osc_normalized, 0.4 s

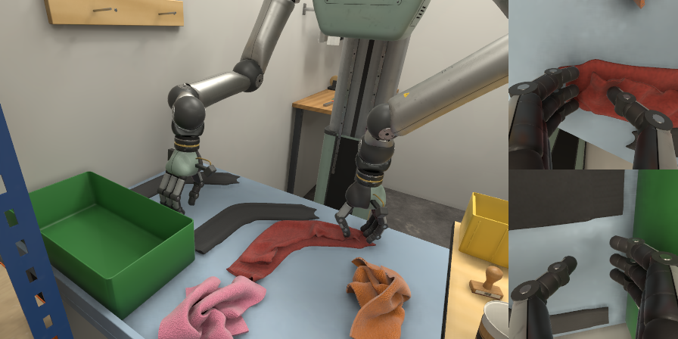R 567 -232 70, 14 0 -99, 99 -1 14, 40, tips 0 -29 145, 23 28 146, 0 28 146, -23 28 146. L 347 161 27, -1 2 -100, 56 -83 -2, 33, tips 0 26 145, 23 -25 146, 0 -25 146, -23 -25 146. Base. Camera 1044 272 506, -76 -47 -44, -55 83 5

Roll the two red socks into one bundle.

[0.001, -0.120, -0.001, 0.001, -0.013, 0.001, 0.36, 0.000, 0.000, 0.000, 0.000, 0.000, 0.000, 0.000, 0.000, 0.000, 0.000, 0.000, 0.000, 0.001, -0.002, -0.017, 0.000, 0.000, 0.000, 0.47, 0.000, 0.000, 0.000, 0.000, 0.000, 0.000, 0.000, 0.000, 0.000, 0.000, 0.000, 0.000, 0.000, 0.000, 0.000]
